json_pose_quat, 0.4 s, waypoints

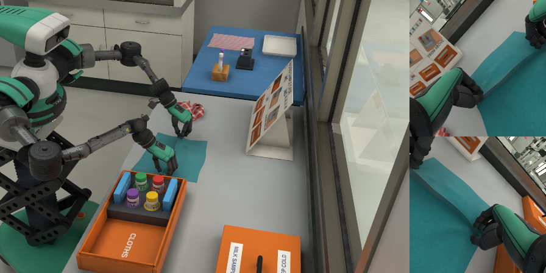R 597 -92 15, 0 0 -100, 99 12 0, 20, tips 14 27 124, 20 62 125, 4 61 125, -12 61 122, -28 63 110. L 610 114 40, 1 0 -100, -98 18 -1, 0, tips 13 -38 125, 19 -49 125, 4 -49 125, -13 -47 122, -28 -49 109. Base. Camera 948 -1320 1014, -14 82 -55, 98 19 4
{"right": {"position": [0.597, -0.092, 0.015], "rotation": [0.001, 0.664, 0.747, -0.001], "gripper": 0.020, "thumb": [0.014, 0.027, 0.124], "index": [0.020, 0.062, 0.125], "middle": [0.004, 0.061, 0.125], "ring": [-0.012, 0.061, 0.122], "little": [-0.028, 0.063, 0.110]}, "left": {"position": [0.610, 0.114, 0.040], "rotation": [0.003, -0.640, 0.768, -0.001], "gripper": 0.000, "thumb": [0.013, -0.038, 0.125], "index": [0.019, -0.049, 0.125], "middle": [0.004, -0.049, 0.125], "ring": [-0.013, -0.047, 0.122], "little": [-0.028, -0.049, 0.109]}, "base": [0.000, 0.000, 0.000]}

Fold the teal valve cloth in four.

{"right": {"position": [0.597, -0.092, 0.010], "rotation": [0.001, 0.665, 0.747, -0.003], "gripper": 0.005, "thumb": [0.015, 0.034, 0.124], "index": [0.021, 0.053, 0.126], "middle": [0.004, 0.053, 0.125], "ring": [-0.012, 0.053, 0.122], "little": [-0.027, 0.054, 0.110]}, "left": {"position": [0.611, 0.113, 0.039], "thumb": [0.017, -0.059, 0.117], "index": [0.019, -0.037, 0.120], "middle": [0.004, -0.046, 0.124]}}
